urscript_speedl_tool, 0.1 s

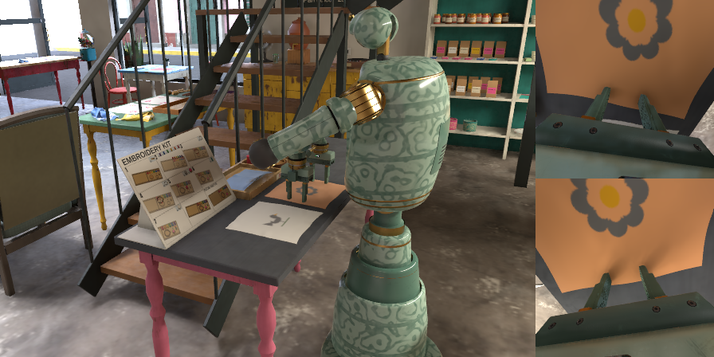R 200 667 1789, 0 100 0, -87 0 50, 50. L 96 667 1604, 0 100 0, 87 0 -50, 50. Base. Camera 1520, -1 35 94, 100 2 0

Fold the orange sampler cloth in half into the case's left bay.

speedl(in_tool([0.005, 0.008, -0.009, 0.00, 0.00, 0.00]), a=5) # right
rq_move(139) # right
speedl(in_tool([0.000, 0.001, -0.009, 0.00, 0.00, 0.00]), a=5) # left
rq_move(139) # left
set_base([0.000, 0.000, 0.00])
